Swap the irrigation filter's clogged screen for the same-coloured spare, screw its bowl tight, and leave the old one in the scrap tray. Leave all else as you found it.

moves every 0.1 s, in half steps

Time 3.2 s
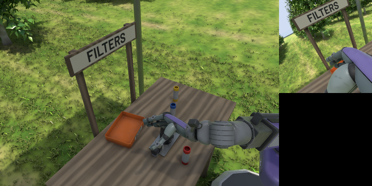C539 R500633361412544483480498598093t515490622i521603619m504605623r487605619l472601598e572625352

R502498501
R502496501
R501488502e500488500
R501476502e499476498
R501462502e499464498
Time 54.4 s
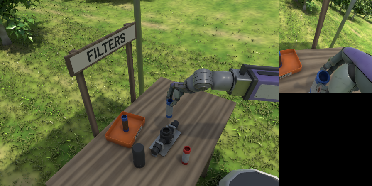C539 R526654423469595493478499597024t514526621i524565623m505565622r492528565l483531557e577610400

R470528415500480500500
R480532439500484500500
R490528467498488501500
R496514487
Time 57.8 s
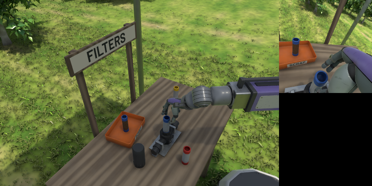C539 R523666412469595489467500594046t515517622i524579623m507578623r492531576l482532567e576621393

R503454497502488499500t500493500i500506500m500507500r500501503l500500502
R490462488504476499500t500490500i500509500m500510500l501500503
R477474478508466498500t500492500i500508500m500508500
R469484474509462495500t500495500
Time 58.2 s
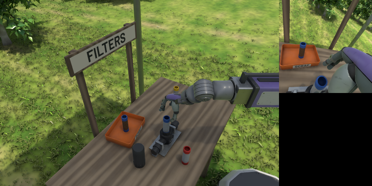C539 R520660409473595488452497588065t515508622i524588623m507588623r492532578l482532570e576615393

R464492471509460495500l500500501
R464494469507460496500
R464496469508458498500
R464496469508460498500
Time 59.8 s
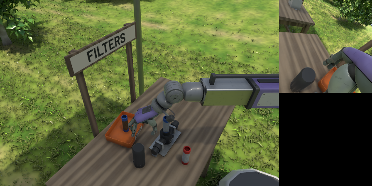C539 R493662385496600495400496503067t515506622i524589623m507589623r492532579l482532570e549614392

R469512472507462496500
R472514475508466498500
R480516481506472498500
R488512489504480499500
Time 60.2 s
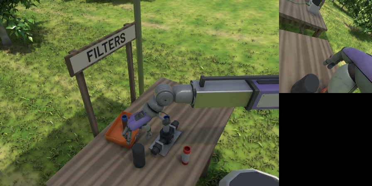C539 R488665380499600499402499480067t515506622i524589623m507589623r492532579l482532570e540616391

R497506497
R502500501500496500500
hold
R502498501
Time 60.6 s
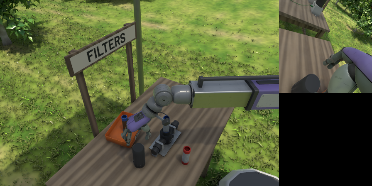C539 R487666380499600500403499476067t515506622i524589623m507589623r492532579l482532570e539617391

hold
R502514499
R502532501499500498500
R504548501
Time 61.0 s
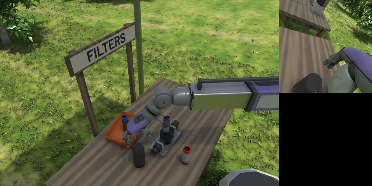C539 R487669380500600500403500476067t515506622i524589623m507589623r492532579l482532570e539619391

R502552501
R502548499
R502544499i500501500m500499500
R502538501t500503500i500498500m500496500
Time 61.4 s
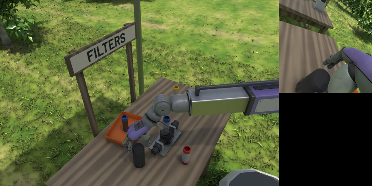C539 R487679380500600500403500476067t515506622i524589623m507588623r492532579l482532570e538627391

R502536501t500507500i500494500m500492500
R502524501t500510500i500491500m500490500
R502512501t500510500i500489500m500489500
Ri500490500m500495500
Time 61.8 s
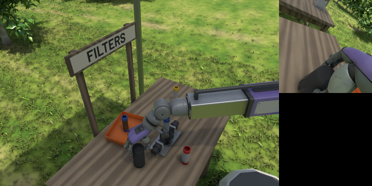C539 R487684380500600500403500476051t515513622i524579623m507579623r492532579l482532570e538632391

Rt500494500i500495500m499500500
Rt500504499i499497500m499495499r500499498
Rt502519496i499492499m499488497r500499496l501499497
Rt503534492i498487498m500483495l501499496
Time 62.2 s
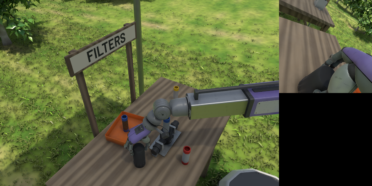C539 R487684380500600500403500476049t515513622i524577623m506578623r492531577l482532569e538632391

Ri499486498m500483495r500499496l502499496
Rt502533490i498482497m500479494r500499496l502499496
R502492499r500499496l501500496
R502472501t502533490r500499496l501499496
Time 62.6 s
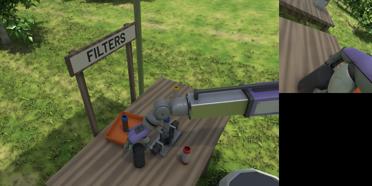C539 R487684380500600500403500476048t515514622i524577623m507578623r492530573l484531564e538632391

R505446503500498500500r500499496l501499496
R509416508500494500500r500499496l501500496
R514396512500492500500t502532490m499480494r500499496
R523386522500490500500t502530491i498484498m499481494r500499496
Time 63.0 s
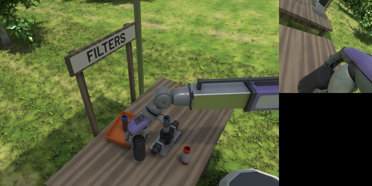C539 R489668381500600500404500472048t515514622i524577623m506577623r492529568l484531559e539620393

R534386529500490500500m499481495r500499496l500500498
R548390540500490500500t502529492r500500496
R556398548500490500500i499484498m500482495
R565406558500490500500t501528492l500501500
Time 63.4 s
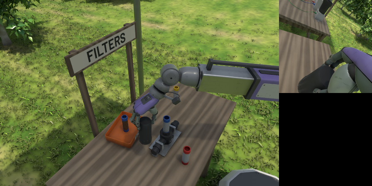C539 R497648389500600500406500466048t515514622i524577623m506577623r492528565l484530557e546603400

R569416563500490500500i499485498r500501498
R578428571499490498500
R581444574499490498500t501527493r500500498
R586464576499492498500i498486498m500483495
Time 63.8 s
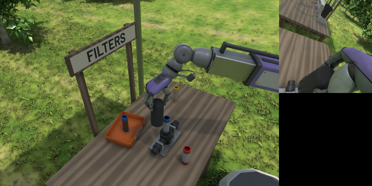C539 R511636401500600500408500460048t515514622i524577623m506578623r492529564l483531556e558592411

R580486572500492500500t501526493
R560510553500494500500
R535524533499494498500t501527493m499483495
R517520514
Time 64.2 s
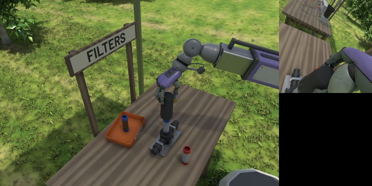C539 R521637410500600499410500456048t515514622i524577623m506578623r492529564l483531556e568593420

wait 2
R502498501
hold
R502508501501498502500
R502522501502494501500
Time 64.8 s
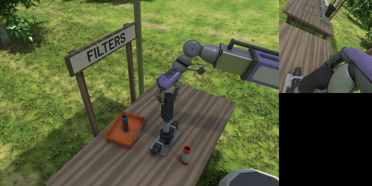C539 R521639411501600500410500456048t515514622i524577623m506577623r492529564l483531556e568594421

R502542501502488501500
R502558501502482499500
R502570501500476500500
R502574501500474500500
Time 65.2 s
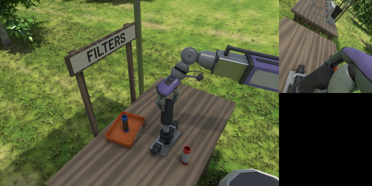C539 R521649411501600501415501447048t515514622i524577623m506577623r492529564l483531556e567602422

R502568501500476500500
R502554501500480500500
R502538501500484500500
R503526503500486500500
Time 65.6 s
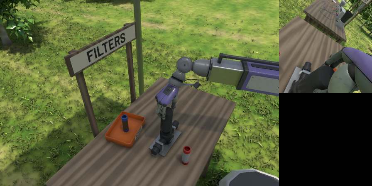C539 R521660411500600501424501435048t515514622i524577623m506577623r492529564l483531556e564612425

R502516501500480500500
R502510501500470500500
R502508501500460500500
R502506501500458500500
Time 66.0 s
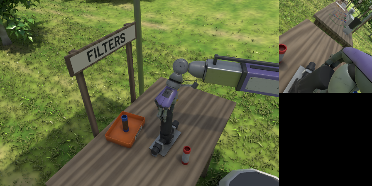C539 R521663411500600501436501423048t515514622i524577623m506577623r492529564l483531556e560614427

R502504501500458500500
R504502501500458500500
R504504501500466500500
R502504501500480500500
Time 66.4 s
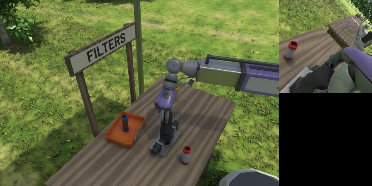C539 R522664411500600501459501409048t515514622i524577623m506577623r492529564l483531556e554615430

R502502501500492500500
Rt501529492i499485498m500482495
hold
hold
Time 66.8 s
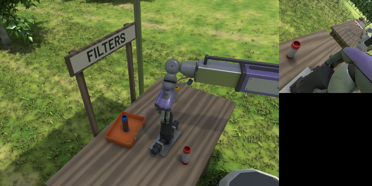C539 R522665411500600502462501407048t515514622i525577623m506578623r492529564l483531556e553615430

R501498502500546500500
R501498502500592500500
R501500502498624501500
R501500502499628502500
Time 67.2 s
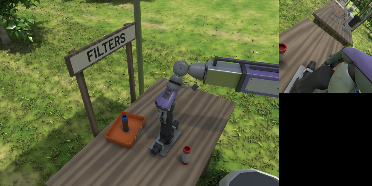C539 R521665410501600501425502434048t515514622i525577623m507578623r492529564l483531556e564616425

R501500504501630502500
R503500503502630501500
R503500503501628502500t503527492
R503500503501628502500
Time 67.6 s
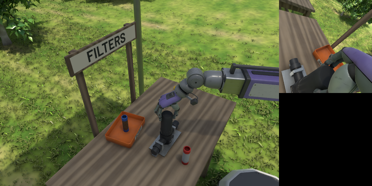C539 R521665411502600500400502501048t514514622i525577623m507578623r492529564l483531556e574616408

R503500503500630500500
R503500503502630499500
R503500503502630499500
R503500503502630499500
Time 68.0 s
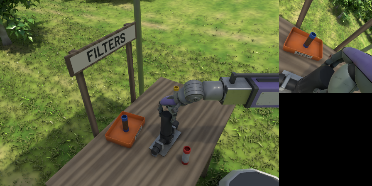C539 R521665411500600498441501581048t515514622i525577623m507578623r492529564l483531556e566616392

R502500501501632498500
R502500501501632498500t501520496i498489499m499486497
R502500501499630498500t500507499i499496500m500495499r500500499
R504500501499622498500t500499500i500501500m500501500r500500501
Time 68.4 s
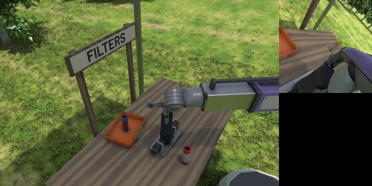C539 R521665411498600499521501598049t515514622i525578623m507578624r492529564l483531556e545616386

R504500501499584496500r499500500
R502500501499542496500t501499500i500501500m500501500r500500499
Ri500501500r500500499
R502498501499494498500t501497500i500503500m500503500
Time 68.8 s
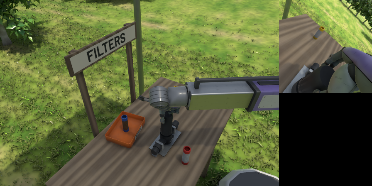C539 R521666411499600499556501583053t515512623i525579623m507580624r492529565l483531557e535616388

R502498499502454499500t500495500i500505500m500506500r500500503l500499504
R502498499502410499500t500497499i499504500m500505499r500499505l499500504
R504498499502380499500t500500499m499502500r499502509l499500507
R504496501500372500500t500502500r499502507
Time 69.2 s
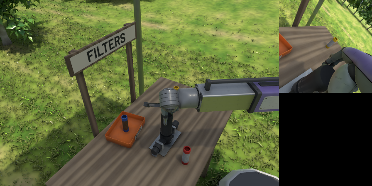C539 R521666411500600499523501597061t515508622i525584623m507585623r493528568l483531560e546616385

R504496501501370502500m500499500r499502507l500501509
R504496501501370502500r499502505l500501507
R504498501501370504500t500501500l500501506
R502498501499370502500
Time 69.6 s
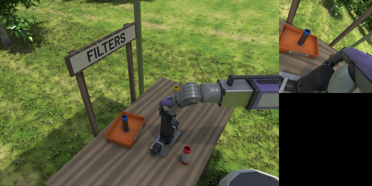C539 R521666411501600500436501577059t515510622i524584623m507584623r491531578l482532569e567616393

R502498501499370502500
R501496502499370502500
R502496501499370504500
R501496504499370504500
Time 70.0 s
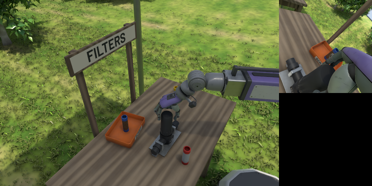C539 R522666411501600501400501503058t515511622i524584623m507584623r491532578l482532570e574616410

R501496504499370502500
R501496502498370501500
R501496502496370501500
R501496502496376501500t500502500i500499500m500498500
